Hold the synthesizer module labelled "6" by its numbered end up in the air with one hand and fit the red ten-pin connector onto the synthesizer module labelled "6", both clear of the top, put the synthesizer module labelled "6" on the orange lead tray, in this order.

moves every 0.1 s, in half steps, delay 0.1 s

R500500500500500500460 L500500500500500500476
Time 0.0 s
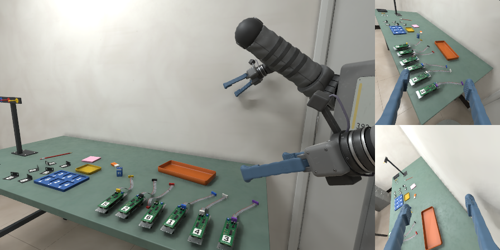C510 R561499516427554541563531571124e554450427 L546542352460547579588494548124e606546233

R493494499502500499460 L495504503499504503500
R484486499504502498460 L485510505499508507500
R464466499509504496500 L471520509500516513500
R443444496514508493460 L460530515499522521500
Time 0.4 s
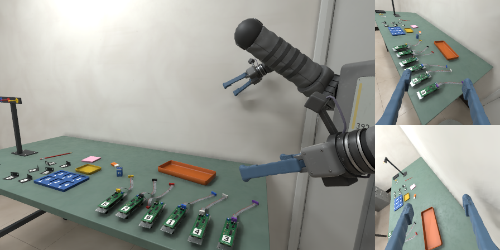C510 R559498516427554542564530571101e553451426 L545543353461546580589496545106e606546233

R424424494522510491460 L458538518498528528500
R412410491528514489460 L460538519498528532500
R409408491532518489460 L468538517497528535500
R408408489537520489460 L477536518495526536500
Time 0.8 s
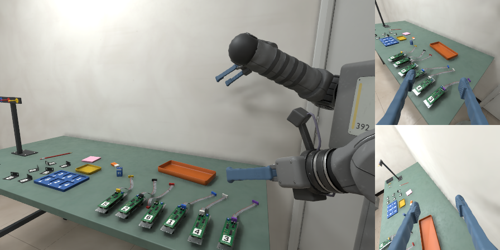C510 R547485515434552554570517570075e546466413 L538549356467542585594512531100e604548235

R411418485540522492473 L483536515495526536500
R415432481543522493500 L485536516495526536500
R420450476543522497500 L489532514496522533500
R424468472545520501500 L491528513496518529500
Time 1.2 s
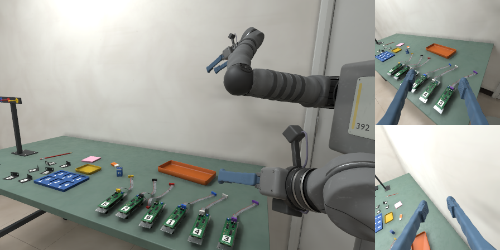C510 R532471512445542572579497562039e542491404 L535555359473538588593532515100e603550237

R427486468546518504500e521688501 L495518507498512519500
R429502463547516506500e536704525 L495510504
R431514462548514508500
R435522462548512508500
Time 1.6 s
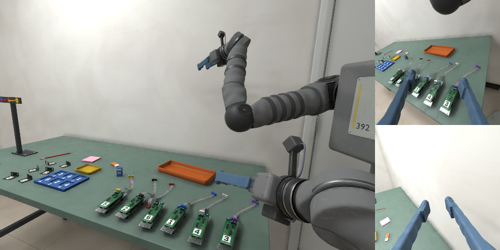C510 R519469507454521586585483550036e544521403 L534558360475536590590542508100e603551238

R439524465549510510500
R441520466549508510500
R443516470549508510500
R445512469549506510500
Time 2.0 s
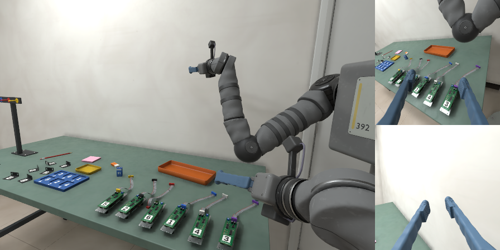C510 R509473501459493591589475538036e556549410 L534558360475536590590542508100e602551238

R447508468548504508500
R448506470550502507500
R447504468549502505500
R445504469550500503500
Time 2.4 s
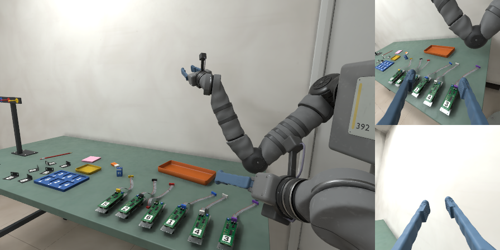C510 R500474495463466587592470527036e567564419 L534558360475536590590542508100e603551238

R446506466549498501500
R449510467548496499500e542526578
R450516466548496499500e541520580
R453520467549494496500
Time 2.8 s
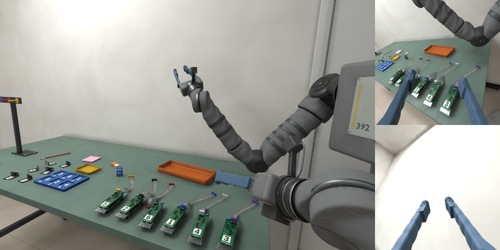C510 R491475490463443573592464518036e574570433 L534558360475536590590542508100e603551238

R456526468549494496500
R462532472548494494500
R465538473548496494500
R470544474548496494500
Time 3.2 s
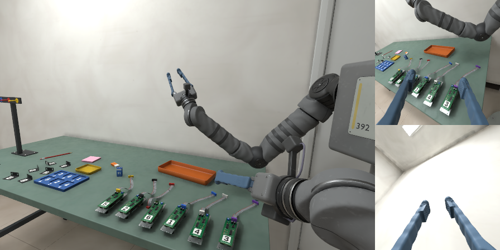C510 R484479485461427556591459510036e581571449 L534558360475536590590542508100e603551238

R475546476549494496500
R480550476547494497500
R485552478548494499500
R490554478548494499500
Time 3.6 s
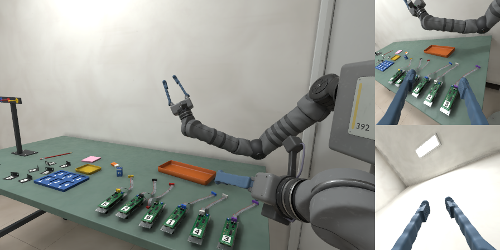C510 R479488480458414529589455499036e587567465 L534558360475536590590542508100e603551238

R495554480548492499500
R499554480548492499500
R501556479547490502500
R503556479547490502500
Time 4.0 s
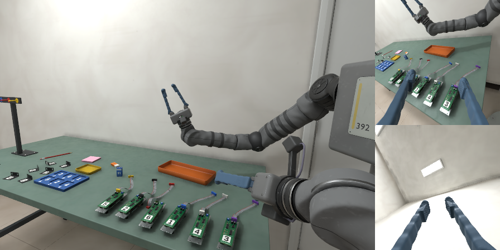C510 R478497476457410501590457490036e590560477 L534558360475536590590542508100e603551238

R506556480547488502500
R507558479547488500500
R508558480547488500500
R507560479547488500500
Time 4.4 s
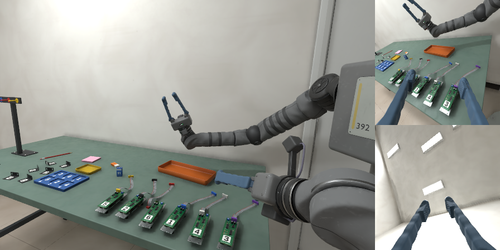C510 R479506473458412477591460485036e589554483 L534558360475536590590542508100e603551238

R508560480547488500500
R506560480548488499500
R507560481548488499500
R506560480547488497500
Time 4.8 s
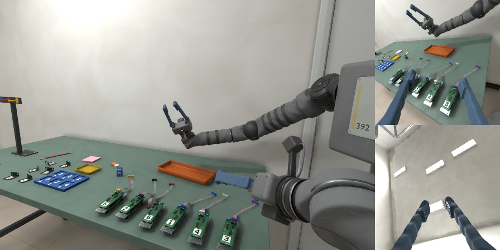C510 R480518469461424448592466481036e586548486 L534558360475536590590542508100e602551238

R505562482547488497500
R505562482547488495500
R503562483548490494500
R502562481548490494500
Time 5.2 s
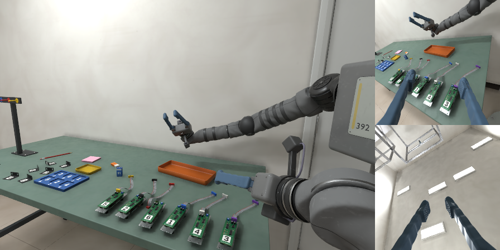C510 R481529466464442427593470478036e581543486 L534558360475536590590542508100e602551238

R503562483549492496500
R500562482548492494500
R501562484548492494500
R501560484548492494500
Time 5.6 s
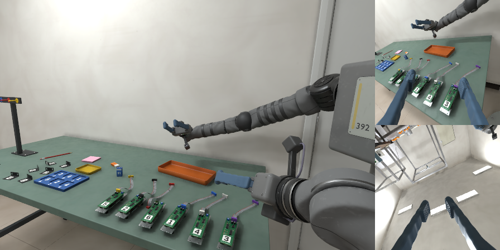C510 R482539463466467412593474474036e576537486 L534558360475536590590542508100e602551238

R502562486549492496500
R502560486549492496500
R503562488547492497500
R502560486547492497500
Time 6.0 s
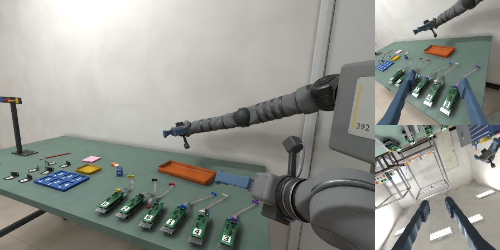C510 R482550460470494405594479472036e574532487 L534558360475536590590542508100e602551238

R503560488547492497500
R504560489548490499500
R505560491548490499500
R505560491548488499500
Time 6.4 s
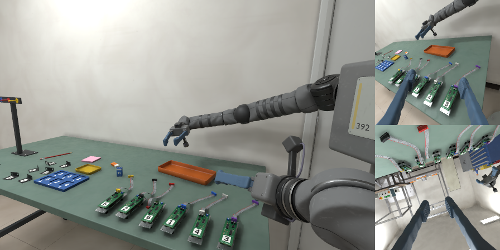C510 R482560458475520405595486472036e574528489 L534558360475536590590542508100e602551238

R505560493547488497500
R506560495547488497500
R506562495547488497500
R506560495547488497500
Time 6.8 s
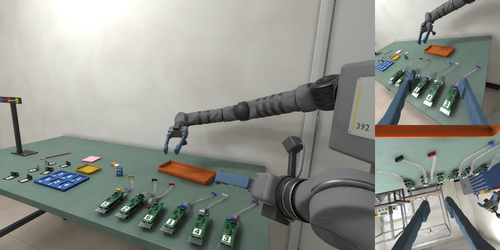C510 R483571457482546413597493476036e574525490 L534558360475536590590542508100e602551238

R506560495547490497500
R506562495549490496500
R506562495549490496500
R506562495547490497500
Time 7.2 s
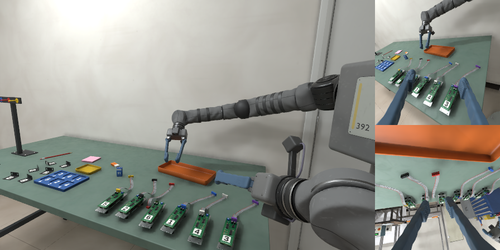C510 R485582456488569429598497481036e574522491 L534558360475536590590542508100e602551238

R506558495543492497500
R505550497537494498500
R503534496526496499500
hold
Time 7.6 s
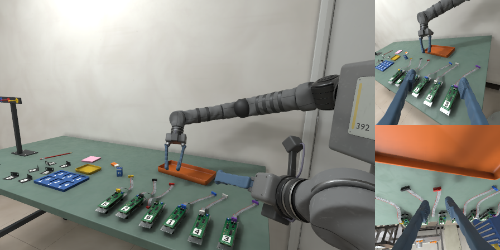C510 R486591455492585447599500485036e573521491 L534558360475536590590542508100e602551238

R500506500
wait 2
R500502500
R499510494
R500522487
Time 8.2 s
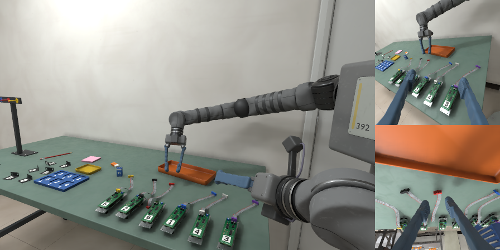C510 R486593455492587451599501486036e573520490 L534558360475536590590542508100e602551238

R500536478499500498500
R500546473
R499546474
R497540479
